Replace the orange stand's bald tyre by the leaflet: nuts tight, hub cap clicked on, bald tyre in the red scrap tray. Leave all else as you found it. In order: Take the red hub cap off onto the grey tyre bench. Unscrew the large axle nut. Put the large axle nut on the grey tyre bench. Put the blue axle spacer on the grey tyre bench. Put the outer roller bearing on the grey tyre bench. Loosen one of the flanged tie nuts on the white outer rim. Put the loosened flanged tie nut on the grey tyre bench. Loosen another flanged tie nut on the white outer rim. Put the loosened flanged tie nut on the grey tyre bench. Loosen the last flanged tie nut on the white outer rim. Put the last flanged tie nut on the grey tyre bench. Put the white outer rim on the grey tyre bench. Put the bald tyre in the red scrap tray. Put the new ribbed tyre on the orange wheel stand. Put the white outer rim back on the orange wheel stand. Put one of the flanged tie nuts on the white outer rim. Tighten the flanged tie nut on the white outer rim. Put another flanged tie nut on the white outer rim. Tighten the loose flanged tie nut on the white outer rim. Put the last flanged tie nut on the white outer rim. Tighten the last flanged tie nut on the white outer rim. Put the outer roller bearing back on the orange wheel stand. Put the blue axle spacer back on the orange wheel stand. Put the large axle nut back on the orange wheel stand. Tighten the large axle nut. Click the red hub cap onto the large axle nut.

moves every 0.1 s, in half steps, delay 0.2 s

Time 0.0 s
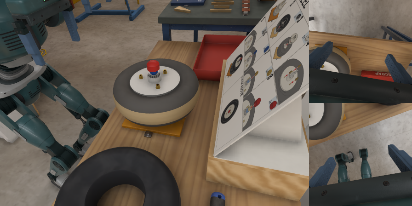C540 R437556369500600500459500409110e364514357 L446554451501600500541500591110e436514525

hold
R488508489 L496506482
R469518470 L492512455
R451530451498500499500 L489520426
R441536444 L488524412502500501500e503496418
R440536443 L487526409e499498416
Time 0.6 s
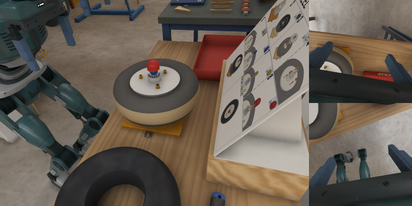C540 R431559364500600500459500409110e358515352 L445556443501600500541500591110e437513517

R441534444 L487524414e496502418
R447530451 L489522422e495506427
R454526458 L490520434e494508438
R468518472 L492512455
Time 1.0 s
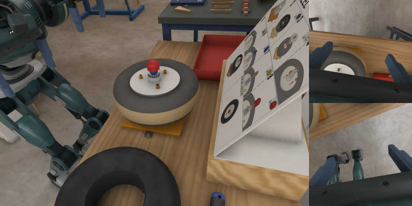C540 R419566352500600500459500409110e345521343 L442562425500600501541499591110e436513499

L497506480
hold
R502498501
hold
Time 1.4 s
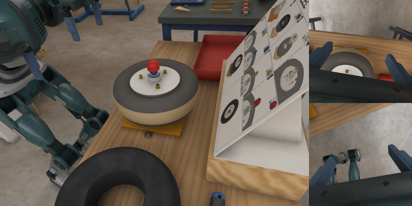C540 R415569349500600500459500409110e341523340 L441563419500600501541499591110e436514493

hold
B501500500
B508497503
B521492508
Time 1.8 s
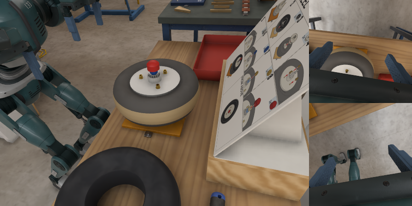C540 R415569349500600500459500409110e341523341 L441563419500600500541500591110e436514494

B536487514
B548483517
B555480520
B558479521
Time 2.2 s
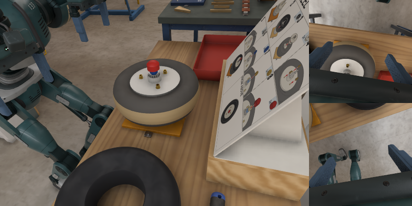C540 R429569342500600500462500408110e355523331 L453563413500600500538500592110e445514487

B557480521
L500500500 B551482519
B541485516
B529490511
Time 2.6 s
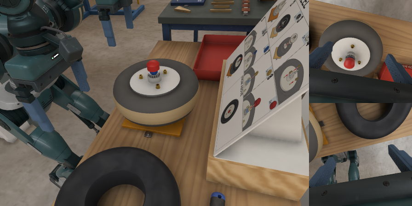C540 R455569330500600500467500405110e381523315 L474563402500600500532500595110e461514476

B514495505
hold
L496498503498500499500
hold
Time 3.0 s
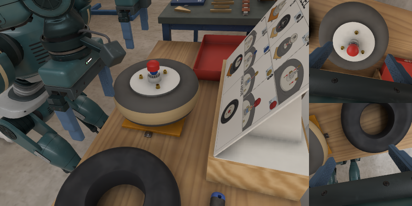C540 R464569326500600500469500405110e390523310 L481563399500600500531500595110e467514473

hold
hold
hold
L525518482500500500460
